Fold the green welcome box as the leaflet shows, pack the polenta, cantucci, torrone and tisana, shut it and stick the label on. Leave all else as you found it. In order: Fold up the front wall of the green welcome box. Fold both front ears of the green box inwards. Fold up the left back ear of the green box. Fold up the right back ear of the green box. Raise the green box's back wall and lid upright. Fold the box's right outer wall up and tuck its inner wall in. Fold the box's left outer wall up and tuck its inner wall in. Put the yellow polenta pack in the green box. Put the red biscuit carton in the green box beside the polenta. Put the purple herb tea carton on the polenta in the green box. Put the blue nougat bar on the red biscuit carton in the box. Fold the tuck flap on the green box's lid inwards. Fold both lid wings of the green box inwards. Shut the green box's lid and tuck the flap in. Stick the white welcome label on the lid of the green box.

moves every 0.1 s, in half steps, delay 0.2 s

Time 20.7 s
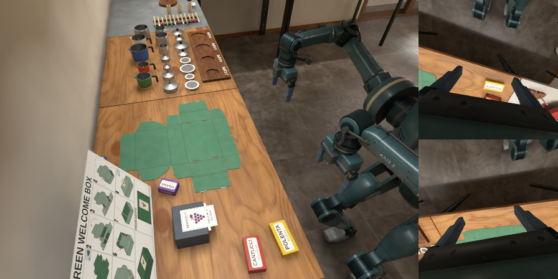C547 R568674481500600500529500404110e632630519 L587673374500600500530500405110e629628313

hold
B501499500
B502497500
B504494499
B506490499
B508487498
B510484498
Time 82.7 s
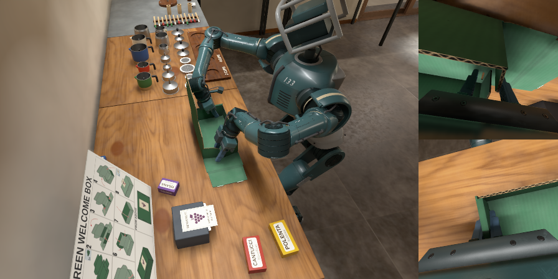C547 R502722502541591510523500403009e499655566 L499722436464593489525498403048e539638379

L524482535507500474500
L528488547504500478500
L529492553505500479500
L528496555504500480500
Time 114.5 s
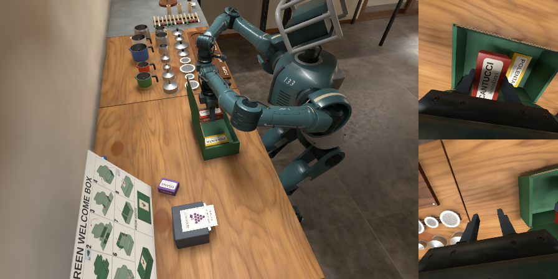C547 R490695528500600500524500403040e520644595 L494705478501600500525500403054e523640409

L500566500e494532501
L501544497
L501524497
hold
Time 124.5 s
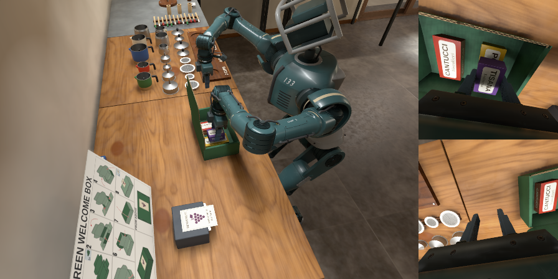C547 R490695528500600500524500403040e520644595 L499711456487599496525499403049e531643389

L500504500
hold
hold
L500502500500500500513
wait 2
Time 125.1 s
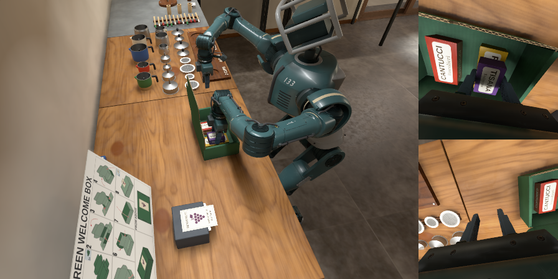C547 R490695527500600500524500403040e520644595 L499716455487599497525500403049e530646388

hold
L500478500
L499438498e511464499
L506414486498502501500e522452487
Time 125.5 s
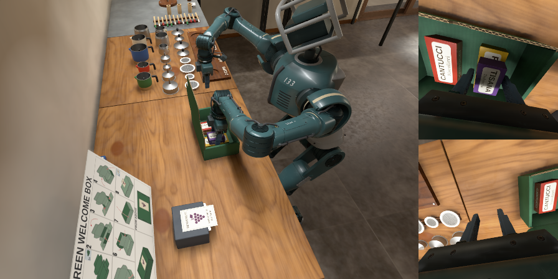C547 R490695527500600500524500403040e520644595 L499716455487599497525500403062e530646388

L518416464497504499500e536458469
L534444438496506497500e547476447
L546476417496506497500e561494429
L553496404496508496500e572508421
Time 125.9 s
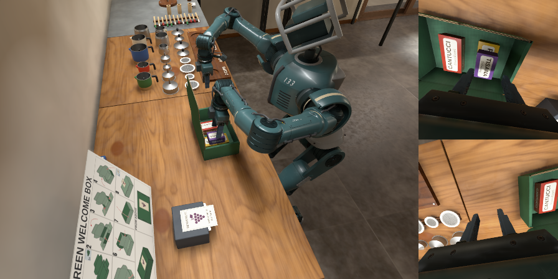C547 R490695528500600500524500403040e520644595 L501701452487599496524499403062e535638385

L555504399496508496500e580516424
L555504399494508496500
L553504400494508496500
L554504402494510496500
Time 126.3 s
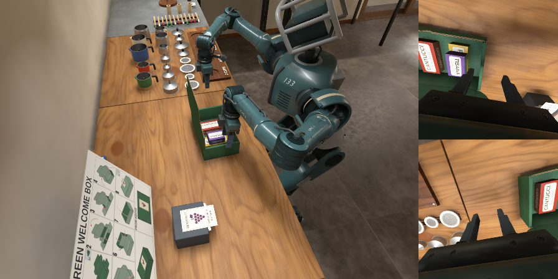C547 R490695527500600500524500403040e520644595 L511698432489599494518496402062e551639368

L554504402494510496500
L553504400494508496500
L553504400494508496500
L553502400494508496500
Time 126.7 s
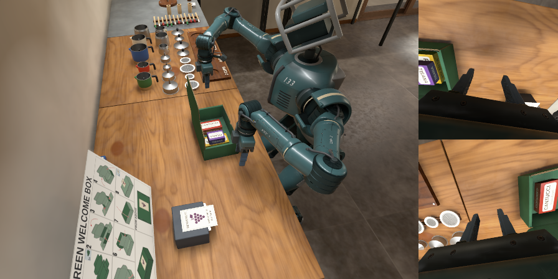C547 R490695527500600500524500403040e520644595 L523698411490599491511492401062e573646355

L553502400494508496500
L554502397494508496500
L554504397494508496500
L554504397494508496500e595548520
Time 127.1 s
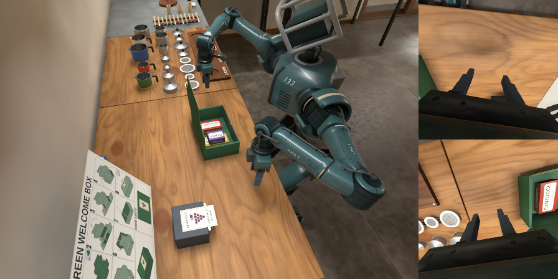C547 R490695527500600500524500403040e520644595 L535699389492599488505489401062e598656350

L553502400494510496500e580548525
L552502398494510496500e570544528
L552504398494508496500e564528529
L553504400494508496500e564508529
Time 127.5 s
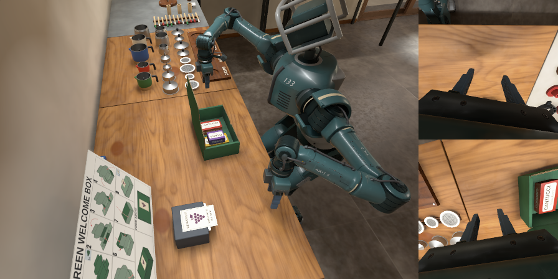C547 R490695527500600500524500403040e520644595 L547700368493599485497485401062e620667354

L553502400494508496500e554488527
L548502404494508496500e545482522
L542502414494506496500
L530500440495504498500
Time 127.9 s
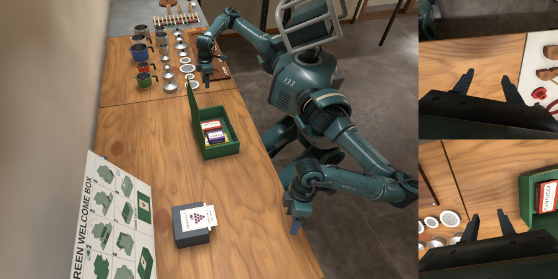C547 R490695527500600500524500403040e520644595 L559701346495598483491482402062e633670360

L513498473
L502500495
hold
hold
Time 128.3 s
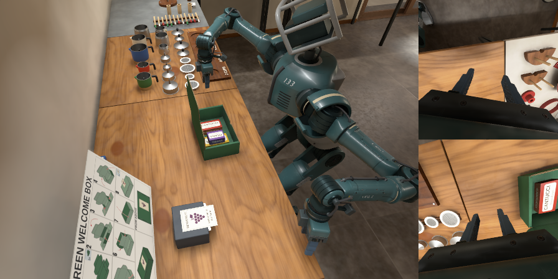C547 R490695527500600500524500403040e520644595 L566701333495598480487480403062e638668363

R500496500e500494500 L500496500e497498499
R500484500e500480500 L500484500e497484499
R500466500e500466500 L498466501e497468499
R500454500e500458500 L500454500e497458499
R500450500e500456500 L500450500e496456497
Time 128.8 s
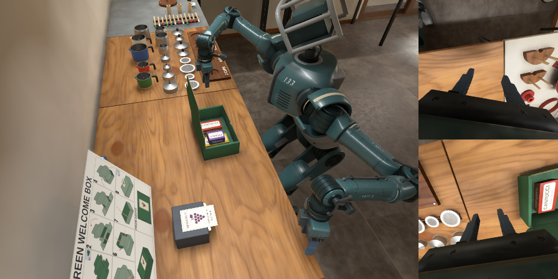C547 R490693527500600500524500403040e520643595 L566699333496598480487479403062e638667363

R500452500e500458500 L500452500e497458499
R500456500e500458500 L500458500e499458498
R500462500e500460500 L500462500e500460500
R500470500e500464500 L500470500e501460502
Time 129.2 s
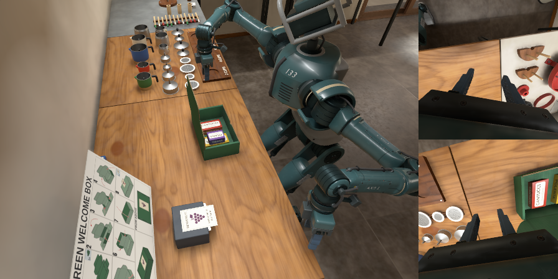C547 R490683527500600500524500403040e520633595 L566689333496598480487479403062e637658363

Re498476501 L500484500e503472501
hold
hold
R500498500
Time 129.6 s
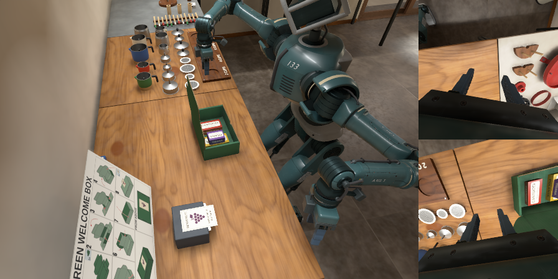C547 R490677527500600500524500403040e520626595 L566682333496598480487479403062e638650363

hold
hold
B499501496
B498503488
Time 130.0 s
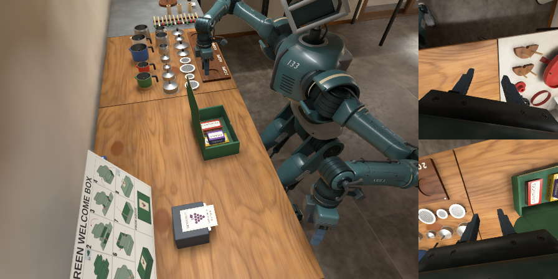C547 R490677527500600500524500403040e520626595 L566682333496598480487479403062e638650363

B496506479
B494508470
B492511461
L500500500 B491513453
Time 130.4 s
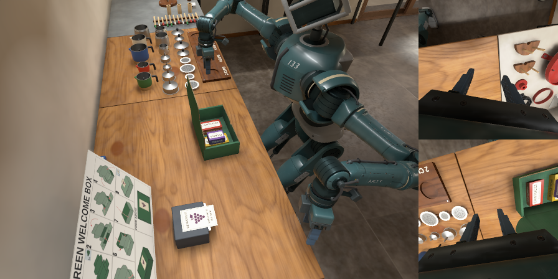C547 R492677530500600500520500402040e525626597 L562682334495598480484479404062e635650361

B490515446
B489517440
B488519434
B487520428
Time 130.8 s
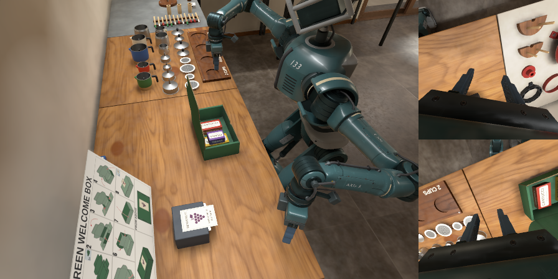C547 R504677539500600500507500400040e545626601 L546682335492598481471479407062e622650352

B486521424
B486522421
B486522420
B485523419
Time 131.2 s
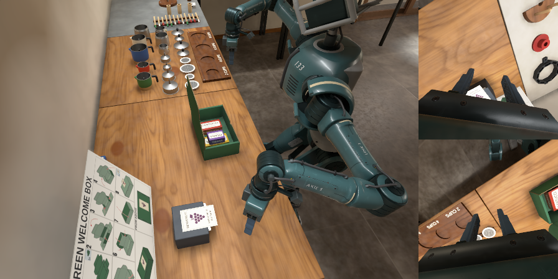C547 R521677549500600500488500401040e578626601 L525683340489598483454479414062e600650342

B485523419
B486522420
B486521422
B486521426
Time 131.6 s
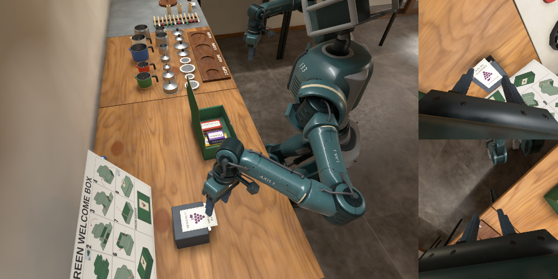C547 R550677557500600500462500408040e615626593 L497682355485598486432479429062e572650336

B487520430
B488518434
B489516441
B490515448
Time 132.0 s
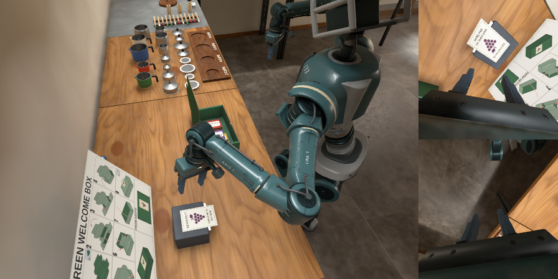C547 R574677557500600500442500419040e646626578 L477682372482598490418479447062e546650338

B492513455
B493510463
B495507472
B496505481
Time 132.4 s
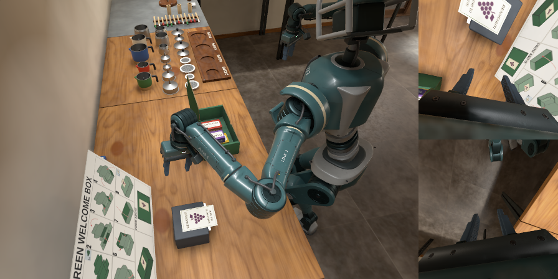C547 R591677554500600500429500429040e665626563 L465682388480598493410479461062e528650342

B498503490
hold
hold
hold
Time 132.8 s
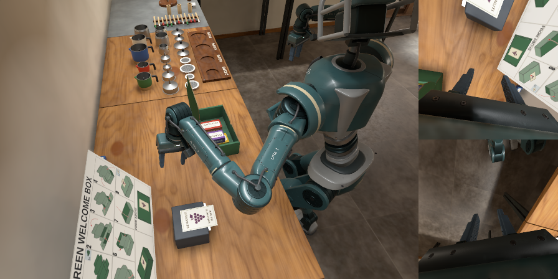C547 R598677552500600500425500434040e672626557 L462682394480598494408479466062e521650344

hold
L474512524499502503460
L449524550497504504460
L436532564497504504460
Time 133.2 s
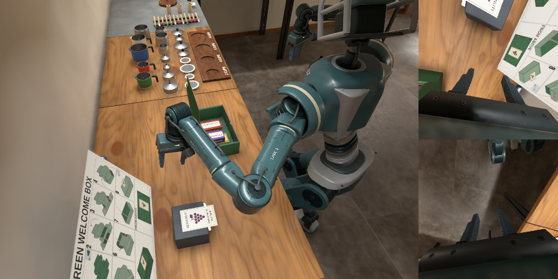C547 R598677552500600500425500434040e672626557 L462682394480598494408479466062e521650344

L432532565498504505460
L431530568497504508460
L429532569497506508466
L426534566497506508500
